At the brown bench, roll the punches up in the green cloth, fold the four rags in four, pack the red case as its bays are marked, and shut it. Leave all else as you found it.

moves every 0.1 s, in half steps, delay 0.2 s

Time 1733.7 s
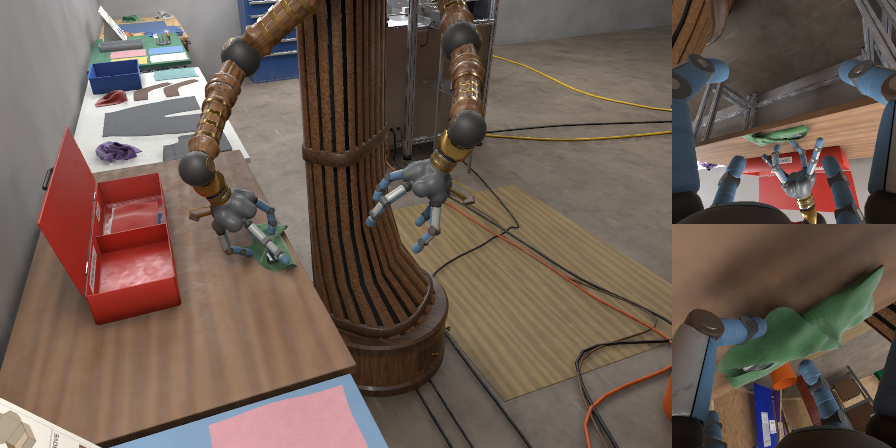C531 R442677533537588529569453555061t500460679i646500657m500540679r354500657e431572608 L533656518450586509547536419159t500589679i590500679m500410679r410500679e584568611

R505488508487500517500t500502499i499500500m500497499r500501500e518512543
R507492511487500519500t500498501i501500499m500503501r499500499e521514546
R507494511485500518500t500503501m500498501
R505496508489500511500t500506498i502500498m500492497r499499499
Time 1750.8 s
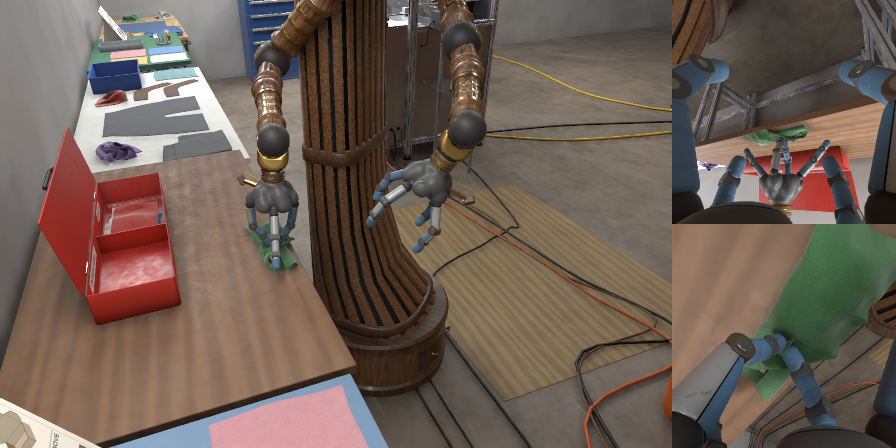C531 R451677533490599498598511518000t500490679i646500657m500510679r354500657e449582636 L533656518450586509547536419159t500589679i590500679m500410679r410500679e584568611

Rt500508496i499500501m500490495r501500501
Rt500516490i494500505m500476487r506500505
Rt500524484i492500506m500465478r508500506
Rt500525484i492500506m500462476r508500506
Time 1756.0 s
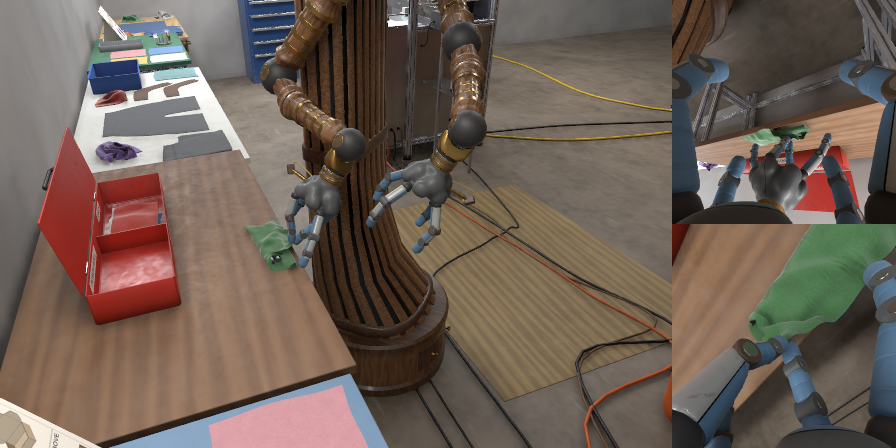C531 R468672526447584487582554520000t500493680i615500677m503506682r384500677e454591624 L533656518450586509547536419159t500589679i590500679m500410679r410500679e584568611

hold
R499498502500500500500
hold
hold
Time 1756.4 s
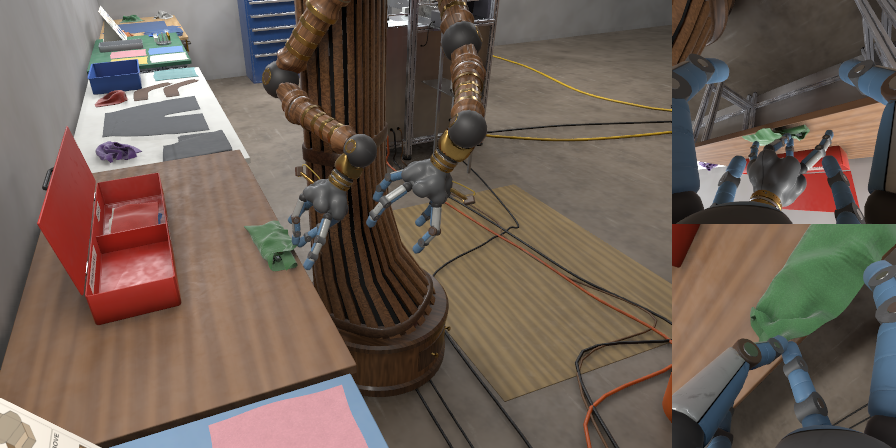C531 R470673526443581485578559520000t500493680i615500677m503506682r384500677e455593622 L533656518450586509547536419159t500589679i590500679m500410679r410500679e584568611

R504500500499500502500 L519494501
R510504497 L538490495500502500500
R512504496499500502500 L546490492
R512504496499500504500 L546490492
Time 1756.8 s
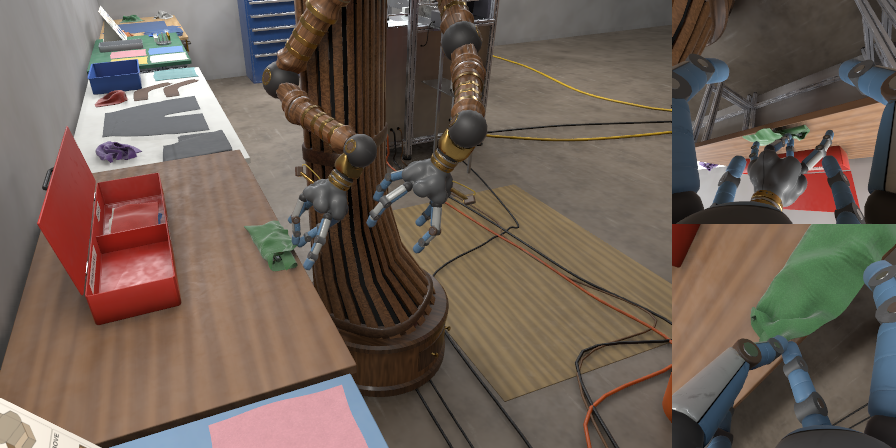C531 R470673525442580485578559520000t500493680i615500677m503506682r384500677e456593621 L534655518450586509547536419159t500589679i590500679m500410679r410500679e584568611

R511504498 L544490495
R510504497499500502500 L540488496500502500500
R510506497499500502500 L524492498
R510506497
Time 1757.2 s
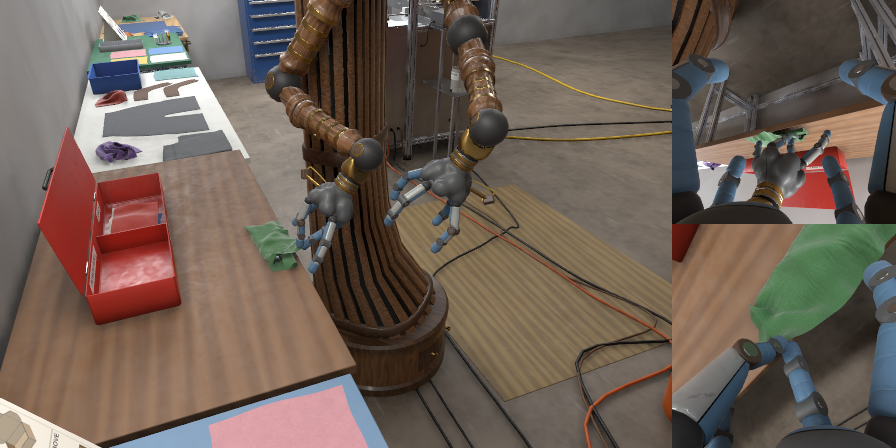C531 R473674524441579485577561520000t500493680i615500677m504506682r384500677e458595619 L544654515449586510546536419159t500589679i590500679m500410679r410500679e587563608

R510506497
R510506497
R510506497
R510504497
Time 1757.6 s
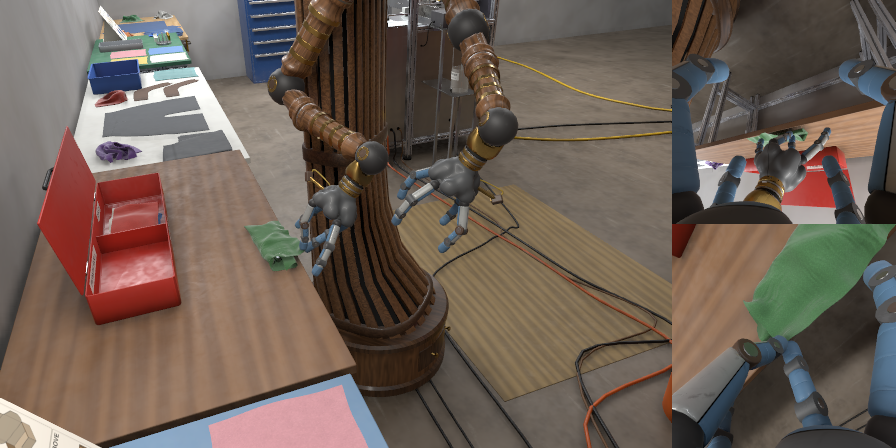C531 R475676523440579485576562519000t500493680i615500677m504506682r384500677e459597617 L547653514449586510545537419159t500589679i590500679m500410679r410500679e586560606

R506502500
hold
hold
hold
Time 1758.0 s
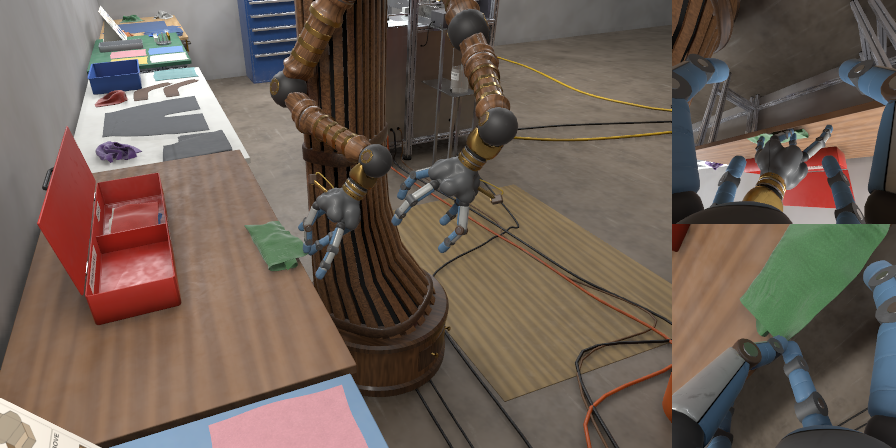C531 R477677522440579485576562519000t500493680i615500677m504506682r384500677e461598616 L548653514449586510545537419159t500589679i590500679m500410679r410500679e586560606

hold
hold
L500496506
hold
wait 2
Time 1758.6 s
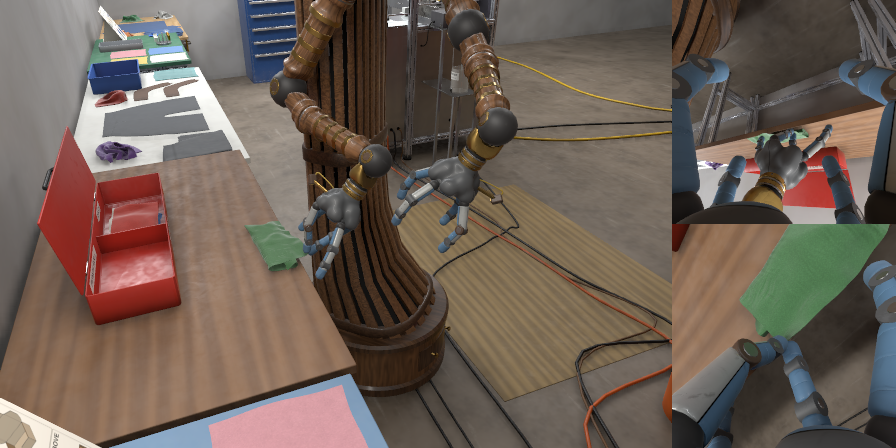C531 R477677522440579485576562519000t500493680i615500677m504506682r384500677e461598616 L547653514449586510545537419159t500589679i590500679m500410679r410500679e587560607

R501506503
R503512503
R503514503
R503514503t500523485i501500500
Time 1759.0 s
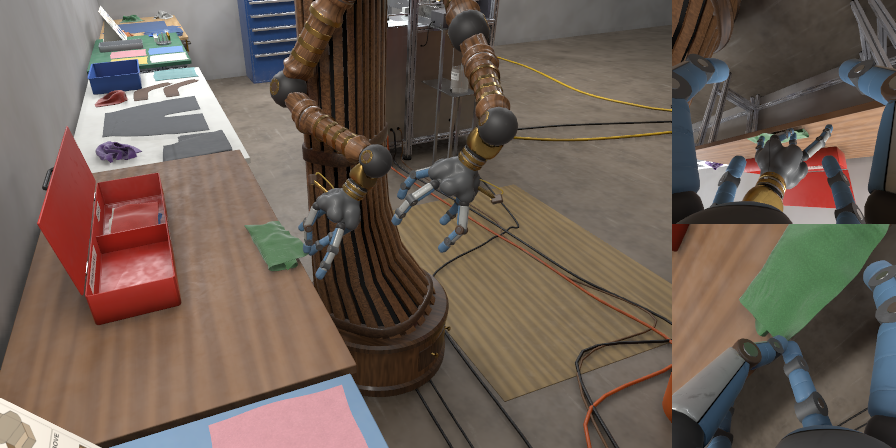C531 R477677522440579485576562519000t500493680i615500677m504506682r384500677e461598616 L548653514449586510545537419159t500589679i590500679m500410679r410500679e587561607

R504510501t500513490i508500496m496478487r492500497
R503504503t500496497i517500491m496498494r484500491
Rt500487500i526500484m496508495r478500487
R502498505t500497500i519500487m496504497
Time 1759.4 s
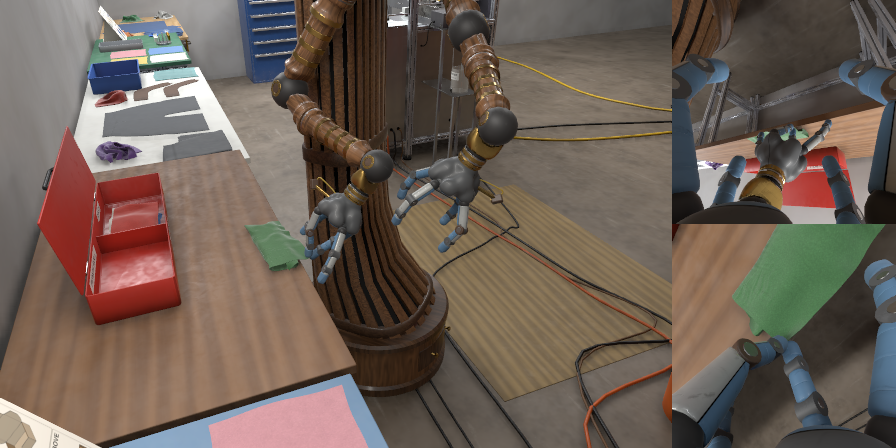C531 R478681522440579485576562520000t500493680i617500676m504506682r382500676e462599615 L548653514449586510545537419159t500589679i590500679m500410679r410500679e587561607

R512496509501500496500t500498501i514500489m496509499r487500490
R519494513501500492500t500499500m499508502r491500492
R522494517502500490500t500492500m500511501
R521492518504500491500t500498500i501500499m501503501r496500497
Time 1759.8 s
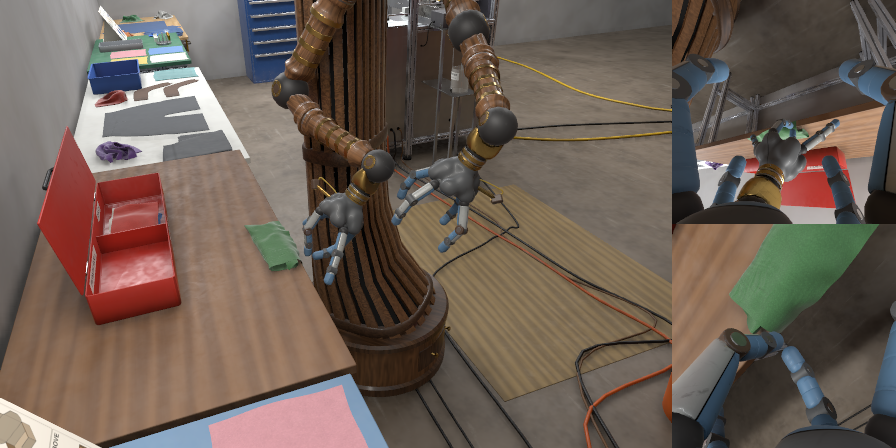C531 R480681523441579485577561520005t500486679i642500661m500510678r361500663e462599615 L547653514449586510545537419159t500589679i590500679m500410679r410500679e587561607

R511480523504500489500t500495500m500506501
R497468525503498486500t500498500m500503500
R490464526504496484500t500492500m500508500
R490464526504496484500t500498500m500502500
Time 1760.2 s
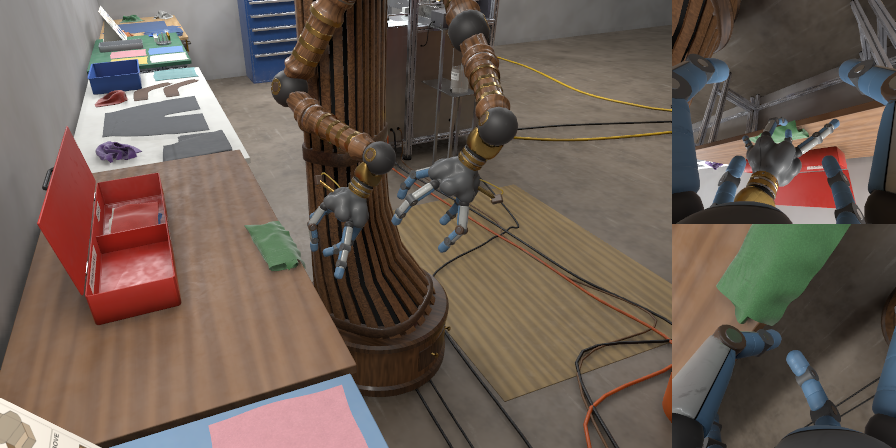C531 R484679526447584487581555521018t500481679i646500658m500519679r354500657e461598618 L548653514449586510545537419159t500589679i590500679m500410679r410500679e587561607

R492464527504498484500t500494500m500506500
R493466523503498486500t500494500m500506500 L500498506
R494478515503498493500
hold
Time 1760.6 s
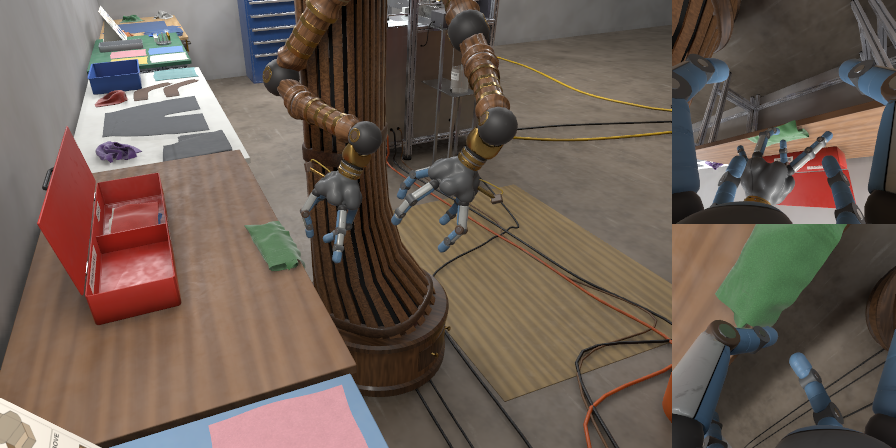C531 R483671532458590488586544524029t500476679i646500658m500524679r354500657e455591626 L547653514449586510545537419159t500589679i590500679m500410679r410500679e587560607

hold
hold
Rm500501500
Rt500489504i495500504m500512504r505500504
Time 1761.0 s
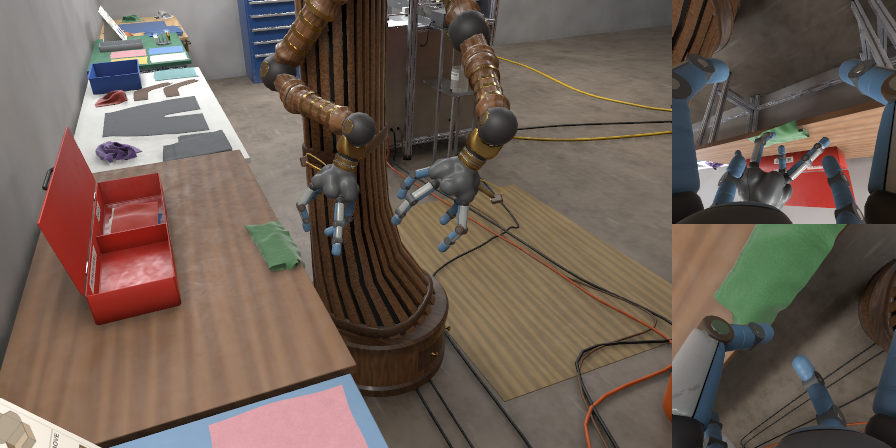C531 R482669533461591488588541526040t500470679i646500658m500529679r354500657e453589628 L548653514449586510545537419159t500589679i590500679m500410679r410500679e587561607

Rt500467506i484500512m500537507r516500512
Rt500439504i472500518m500560505r528500518
Rt500441499i470500517m500562498r530500517
Rt500458494i479500510m500546492
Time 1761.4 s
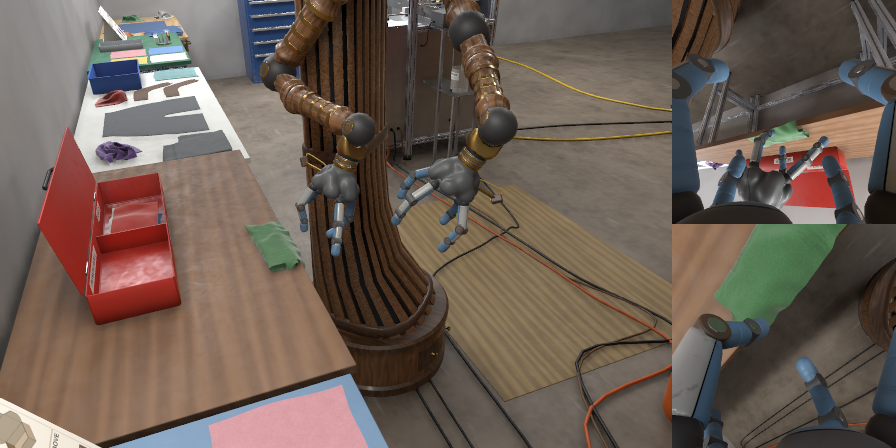C531 R482669533461591488587541526067t500456683i640500662m500543683r360500662e453589628 L547653514449586510545537419159t500589679i590500679m500410679r410500679e587561607

Rt500478494m500524493
Rt500488496r504500501
Rt500494498
Rt500498499r501500500
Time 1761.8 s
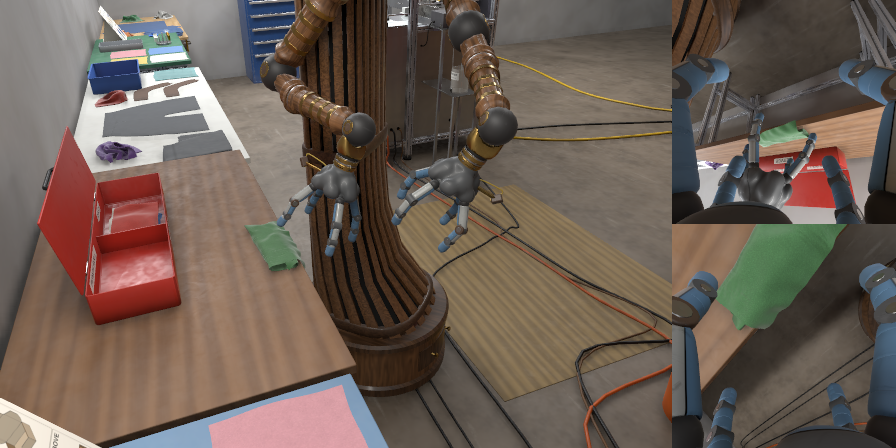C531 R482669533461591488587541526192t500394681i611500678m500606680r388500678e453589628 L548653514449586510545537419159t500589679i590500679m500410679r410500679e587561607

R497500503498502499500t500507500i497500500m500498500r503500500
R480502503498514495500t500513500i491500500m500492500r508500500
R462504505496524488500t500512500i488500500m500489500r512500500
R455506507495530485500t500509500i488500500m500489500r512500500
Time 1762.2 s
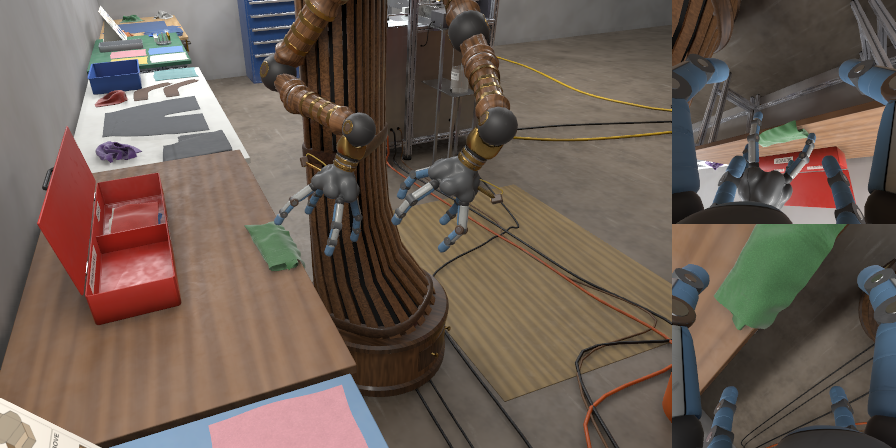C531 R482669533461591488588541525195t500391679i609500679m500609679r391500679e453589628 L548653514449586510545537419159t500589679i590500679m500410679r410500679e587561607

R452506508495530485500t500506500i488500500m500490500r511500500
R453504506493530485500t500505500i488500500m500489500r511500500
R455504507492530486500t500505500i489500500m500490500r512500500e505494521
R455506507494530487500t500506500i495500500m500491500r505500500e488484510
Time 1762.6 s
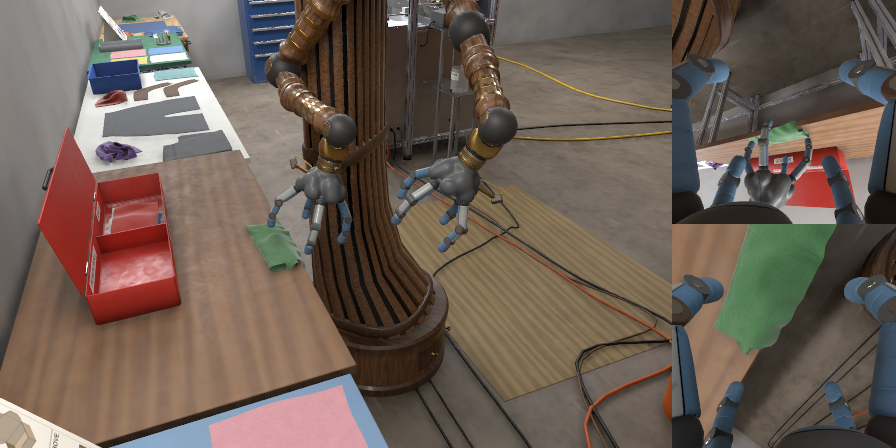C531 R474670534468594493594533505170t500405679i594500679m500595679r406500679e457589635 L547653514449586510545537419159t500589679i590500679m500410679r410500679e587561607

R453506506494530487500t500496500i509500500m500508500r491500500e481480506
R453506506495530485500e490488509
R455506507495530485500t500498500i505500500m500505500r495500500e494492511
R455504507494530487500t500497500i505500500m500505500r495500500e498494512
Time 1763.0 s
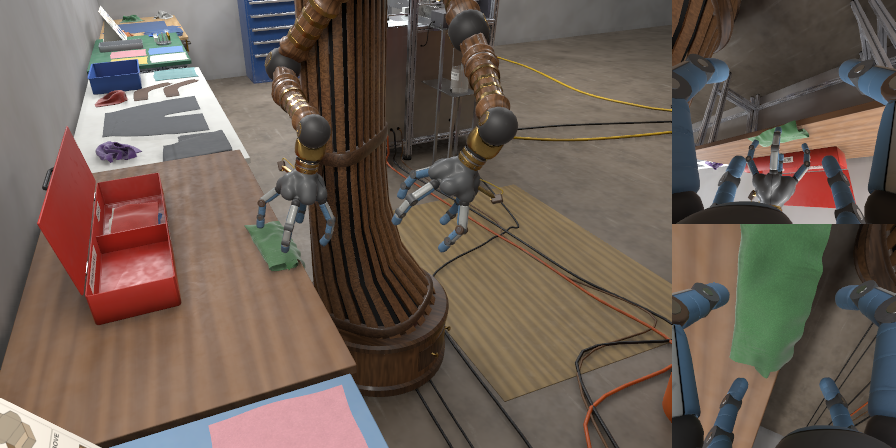C531 R464672535476597495596522481157t500410679i587500679m500586680r413500679e455586639 L548653514449586510545537419159t500589679i590500679m500410679r410500679e587560607

R457506507493526489500t500491500i509500500m500509500r491500500e495490509
R474514505496516492500t500489500i515500499m500515499r486500499e495494502
R492522504498506499500t500498500i500500499m500500499r500500499
R501526503t500499500i501500500m500500499r499500500
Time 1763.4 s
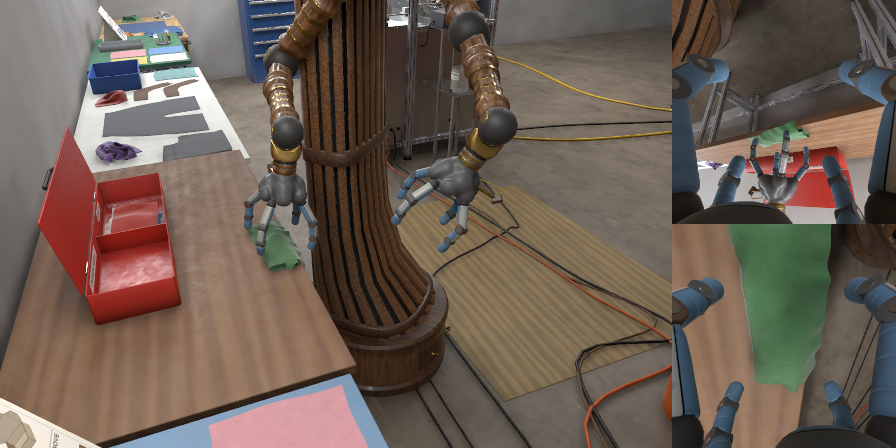C531 R455674536485599495591512460176t500402679i598500679m500598680r402500679e455584641 L548653514449586510545537419159t500589679i590500679m500410679r410500679e587561607

R501522503t500495500i504500500m500504500r496500500
R501512503
hold
hold
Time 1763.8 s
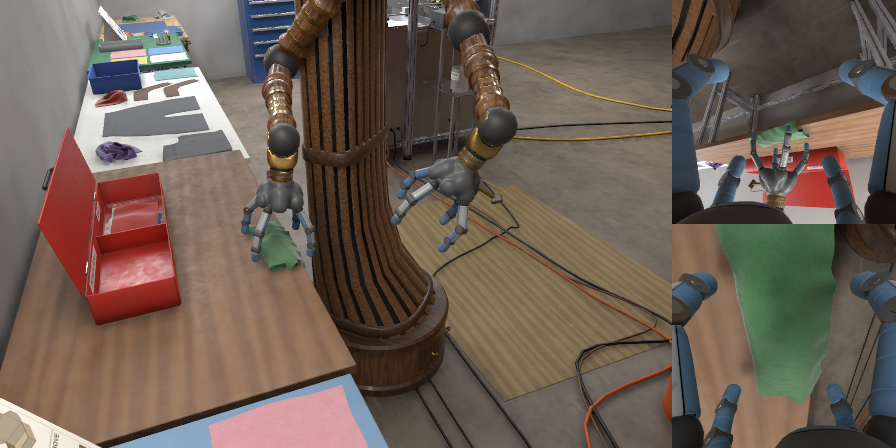C531 R454678536486599495590511457185t500397679i603500679m500602679r397500679e455585641 L547653514449586510545537419159t500589679i590500679m500410679r410500679e587561607

hold
R499504502497500501500t500502500i498500500m500498500r502500500
R499510502t500505501i493500502m500494502r507500502
R501514503t500502500i498500500m500499500r502500500e493500491
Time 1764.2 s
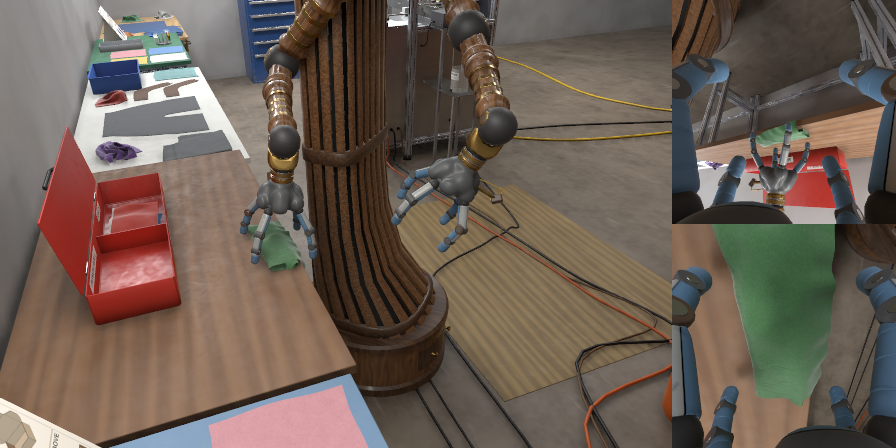C531 R454680536485599495590511457195t500392679i608500679m500608679r392500679e455585641 L547653514449586510545537419159t500589679i590500679m500410679r410500679e587561607

R501512503t500502500i495500501m500496501r505500501e485494488
R501512503499500502500t500508502i486500503m500486503r514500503e489496489
R499512504t500502499i497500499m500498499r503500499e498502493
R500506504t500502499m500500498
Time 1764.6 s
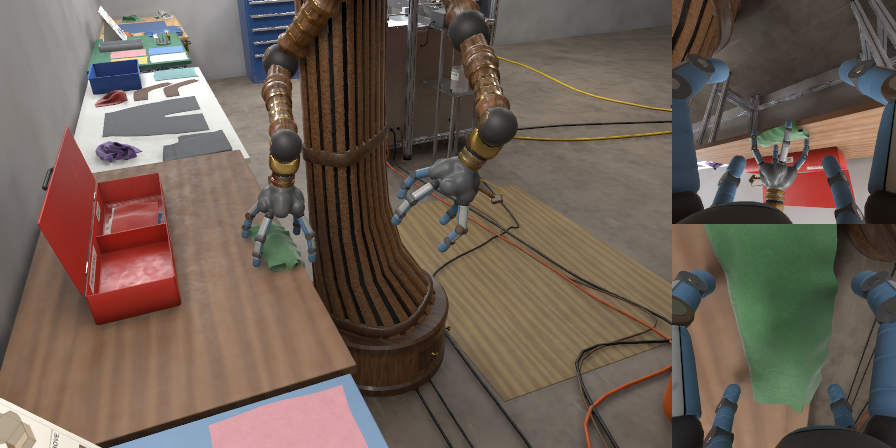C531 R454683536485599494590511457188t500396680i603500680m500604680r398500680e454584640 L548653514449586510545537419159t500589679i590500679m500410679r410500679e587561607

R503500503499500502500t500499499i501500499m500502499r499500499
Rt500509502i486500502m500487502r514500502
R501500503499500502500t500503500i497500500m500497500r503500500
R503500503499500502500t500503499
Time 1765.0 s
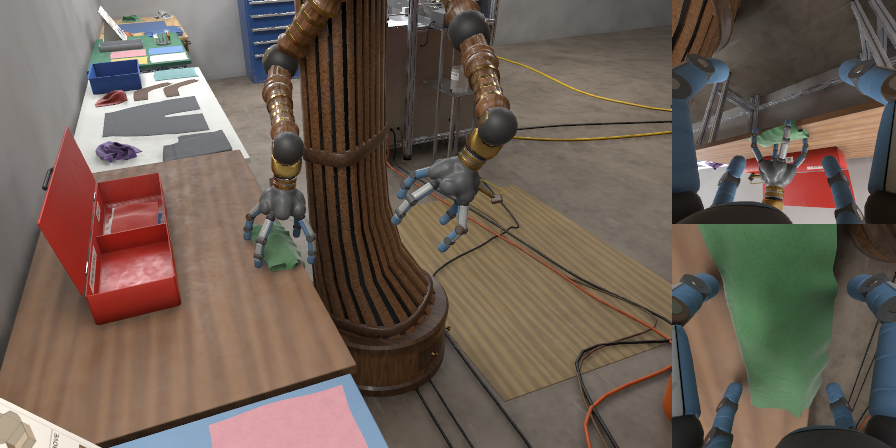C531 R454684536483598494590513457180t500399680i598500680m500599680r402500680e454584640 L547653514449586510545537419159t500589679i590500679m500410679r410500679e587561607

R503500503499500504500t500501499i501500499m500502499r499500499
R503500503t500509501i487500501m500488501r513500501
R500500504499500502500t500502499i498500499m500498499r502500499
R500500504499500502500t500502499i501500499m500499499r499500499
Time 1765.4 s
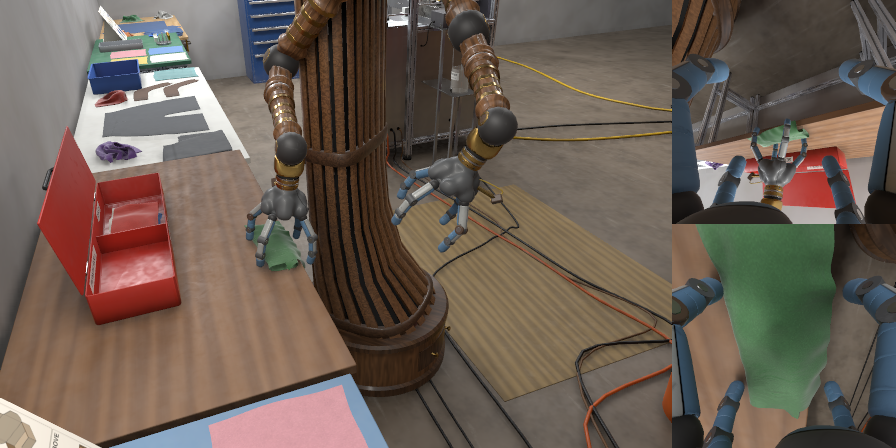C531 R455684537481598493589514457170t500405679i593500680m500595680r407500680e455585640 L547653514449586510545537419159t500589679i590500679m500410679r410500679e587561607

R503500503497500503500t500504500i496500500m500497500r504500500
Rt500514501i480500501m500481501r520500501
R503498503499500502500t500517501i475500500m500477501r525500500
R503498503499500502500t500500499i505500499m500503498r496500499
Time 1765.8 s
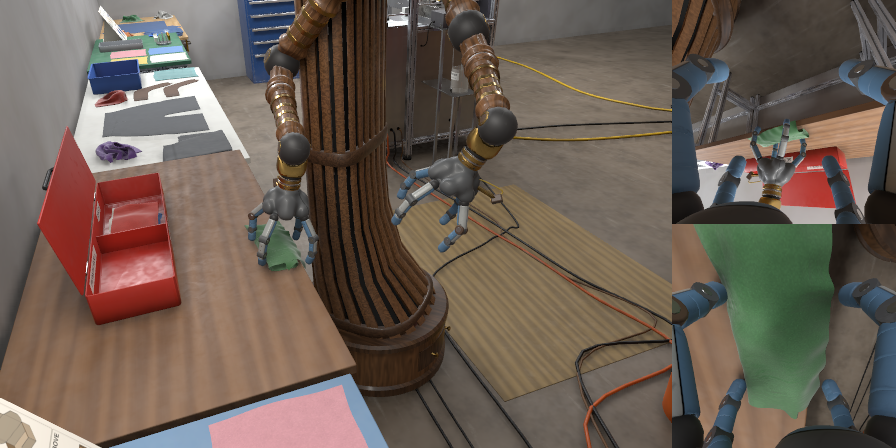C531 R455685537480598492589515457158t500411679i586500680m500588680r414500680e455585641 L547653514449586510545537419159t500589679i590500679m500410679r410500679e587561607

R505500504499500502500t500495499i506500499m500507498r496501499
R505500504499500502500i508500499r493501499e494498493
R506500502499500502500t500500499i502500499r498500499e485494490
R503500503499500502500t500502500i503500500r497500500e488496491
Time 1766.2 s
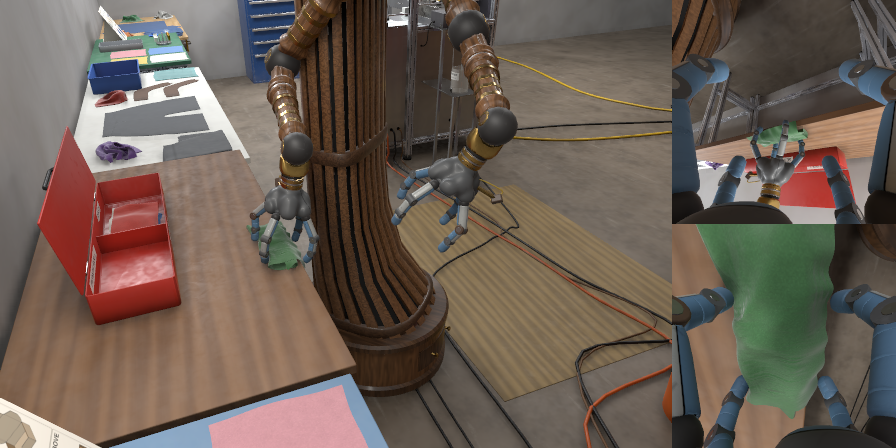C531 R456685537478597492589516457147t500415679i580500680m500582679r420500679e456585641 L547653514449586510545537419159t500589679i590500679m500410679r410500679e587561607

R503498503499500502500t500504500i501500500m500498500r499500500
R503498503
R503500503499500502500r501500500
R503500503t500506500i494500500m500494500r506500500
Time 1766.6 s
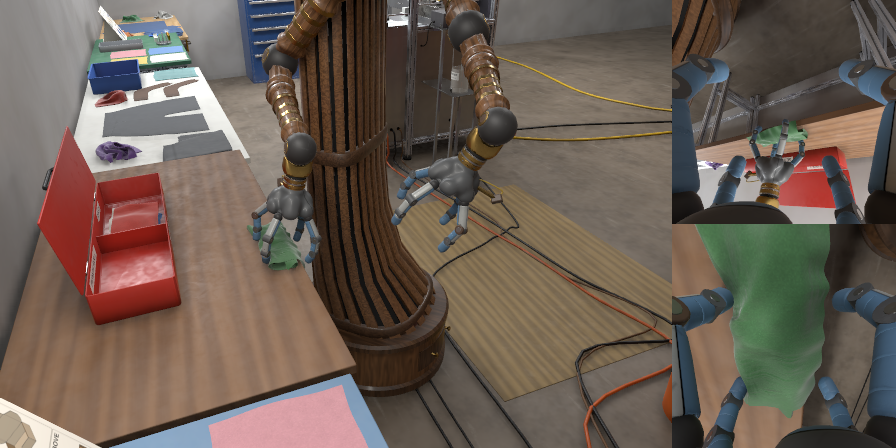C531 R457685537477597491588518457145t500417679i581500679m500582679r418500679e454584641 L547653514449586510545537419159t500589679i590500679m500410679r410500679e587561607

Rt500509500i489500500m500489500r511500500
hold
Ri495500500m500495500
Rt500503500
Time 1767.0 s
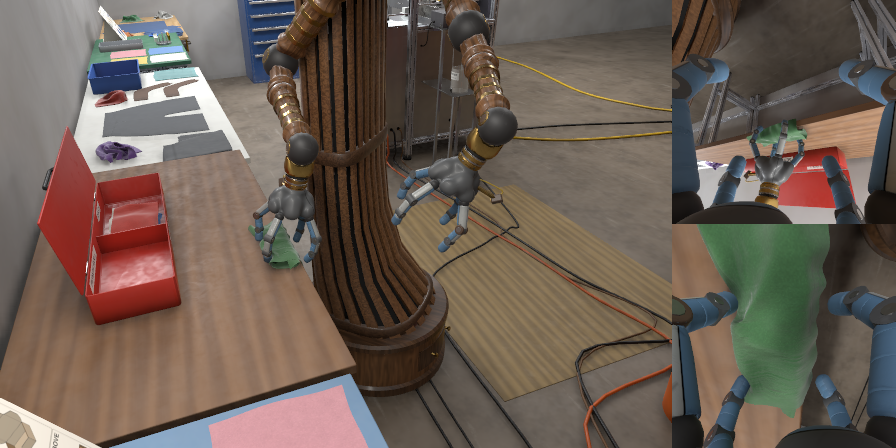C531 R457685537476597491588518457131t500424679i574500679m500574679r424500679e454584641 L548653514449586510545537419159t500589679i590500679m500410679r410500679e587561607

Rt500504500i498500500m500498500r504500500
Ri499500500m500499500r503500500
hold
hold
Rt500502500
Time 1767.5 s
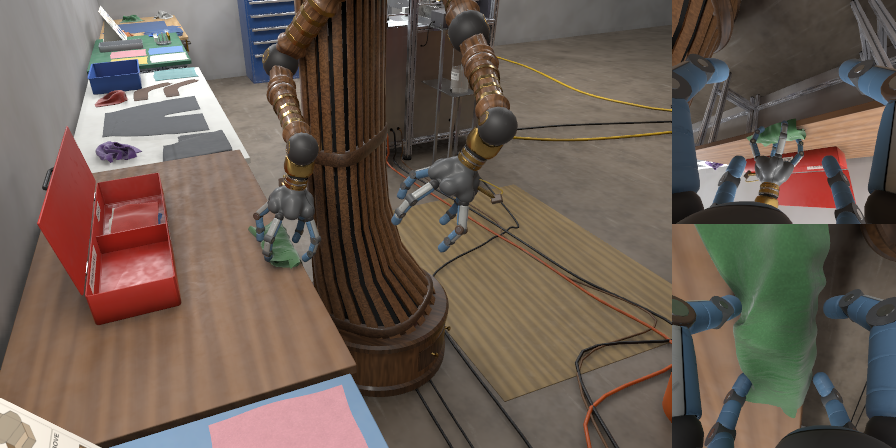C531 R457685537476597491588518457124t500427679i571500679m500570679r427499679e454584641 L547653514449586510545537419159t500589679i590500679m500410679r410500679e587561607

Rr502501500
R501498503499500502500t500501500i502500500m500502500r501501500
R503500503t500499500r500501500
R503500503499500504500t500497500i505500500m500505500r498501500
R503500503t500499500i502500500m500502500r500501500
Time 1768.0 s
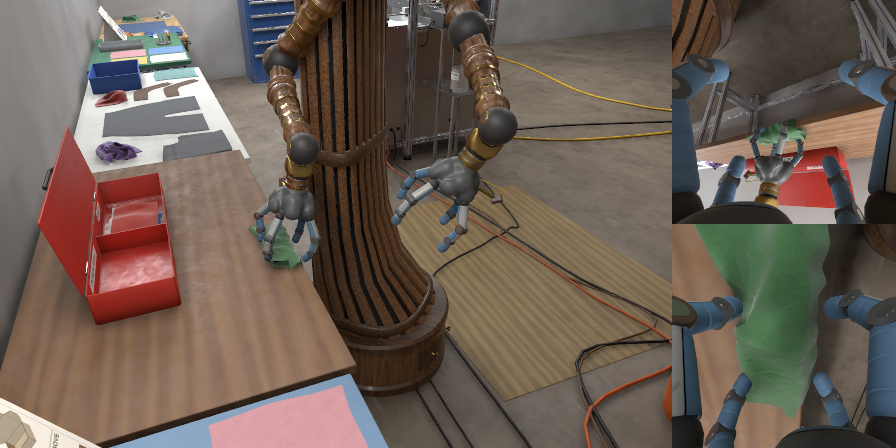C531 R457685537475596491588519457123t500428679i571500679m500571679r427499679e454584641 L547653514449586510545537419159t500589679i590500679m500410679r410500679e587561607

R505498504497500503500
R503498503497500503500t500503500i498500500m500498500r502501500
R501500503499500504500t500504500i495500500m500495500r505501500
R499500502499500504500t500512499i483500498m500483498r517501498
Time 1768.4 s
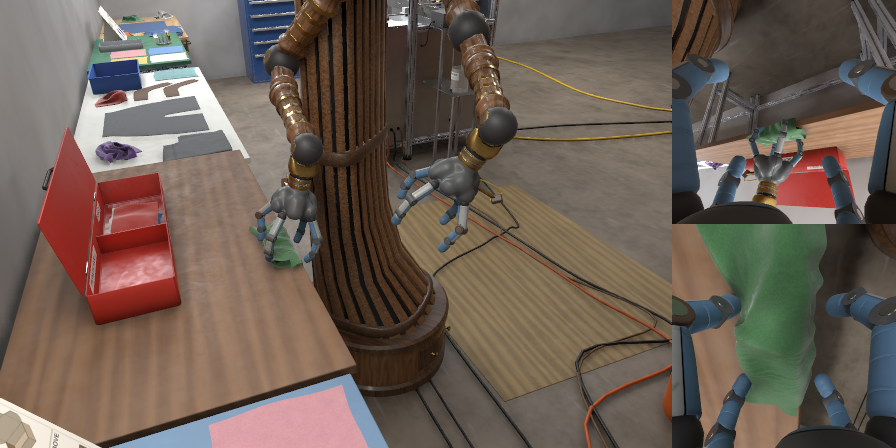C531 R458685537472596490588521456128t500426679i574500679m500573679r425499679e455584641 L547653514449586510545537419159t500589679i590500679m500410679r410500679e587561607

R499500502499500504500t500502500i499500500m500499500r501501500
R499500502499500504500t500504500i498500500m500498500r503501500
R500500500498500506500t500502500i497500500m500498500r503500500
R497500501498500506500t500509499i487500498m500487498r513500498
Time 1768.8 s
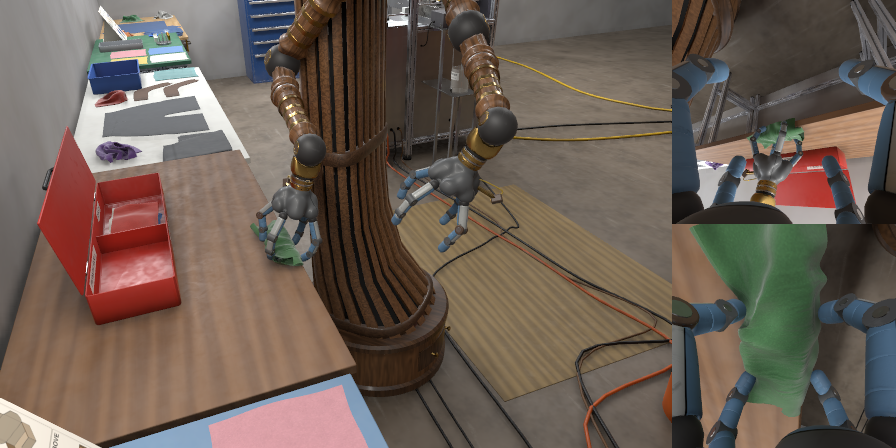C531 R458685537470595489587523456114t500431679i565500679m500565678r432500679e455585641 L547653514449586510545537419159t500589679i590500679m500410679r410500679e587561607

Rt500514498i478500496m500478496r522500496
Rt500516498i478500496m500478496r523500496
R501498503t500510499i489500499m500489499r512501499
R497498501t500501501i500499502m499500502r499501502
